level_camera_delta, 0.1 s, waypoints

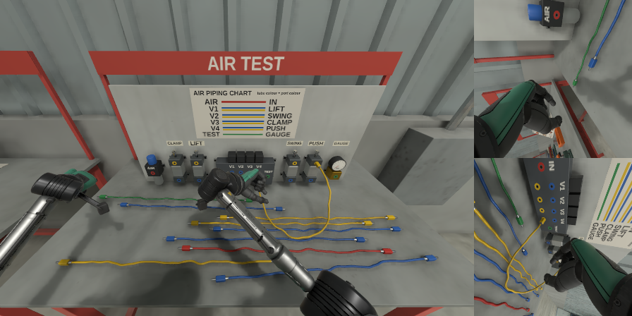R 92 394 375, 77 64 -6, 7 1 100, 13, tips 15 28 124, 16 66 125, 6 44 74, -10 41 66, -21 39 60. L -546 396 379, -76 65 2, -3 0 -100, 13, tips 15 -27 125, 16 -67 125, 7 -43 74, -10 -41 66, -21 -39 60. Base. Head 0 30. Camera 1395, 0 54 84, 100 0 0

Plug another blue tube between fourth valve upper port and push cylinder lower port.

R501500501500500500500t500501499i500499500m500500500r500500499l500500500 L501499500500500500499t500500500i500501499m499500500r500500499l500499499 B513439499 E501500
